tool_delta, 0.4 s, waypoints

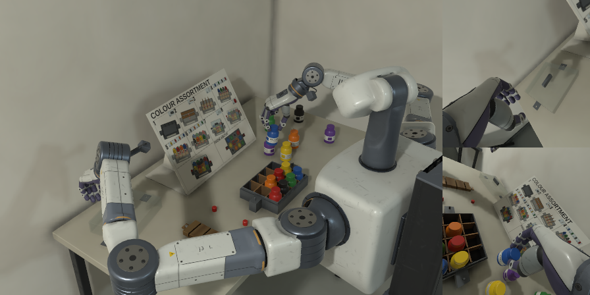R 162 892 1482, -9 100 0, -100 -9 -3, 21, tips 15 27 124, 24 63 126, 6 64 125, -10 43 56, -22 42 51. L -327 861 1070, 0 100 0, 68 0 -73, 30, tips 15 -24 124, 21 -69 126, 4 -69 125, -12 -70 122, -28 -72 109. Base. Camera 1833, -1 55 84, 100 2 0

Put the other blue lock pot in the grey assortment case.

R666532503488501481485t501515497i498492498m500494498r500500500l500500500 L500500500t500500500i500500500m500501500r500500500l500500500 B500500500
